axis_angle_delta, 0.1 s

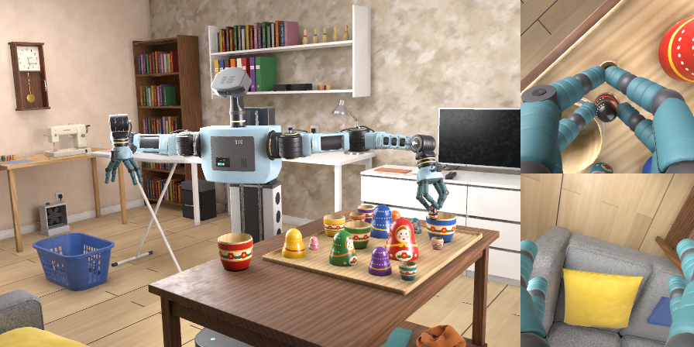R 390 -337 995, 0 0 -100, 0 100 0, 112, tips 19 -66 131, 19 66 131, -19 66 131, -19 -66 131. L 180 793 914, 34 23 -91, 51 -86 -3, 0, tips 19 5 131, 19 -8 131, -19 -17 131, -19 16 131. Base. Camera 2001 909 1339, -91 -38 -17, -38 92 -3

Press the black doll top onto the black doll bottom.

right position: 0.1 0.0 0.0; rotation: -0.42 0.91 0.01 0.1
left position: 2.9 1.6 -4.1; rotation: 0.95 0.31 0.10 0.3; thumb: 0.0 -0.2 -0.1; index: 0.0 0.4 -0.1; middle: 0.0 0.5 -0.2; ring: 0.0 -0.4 -0.1
base: 0.0 0.0 0.0
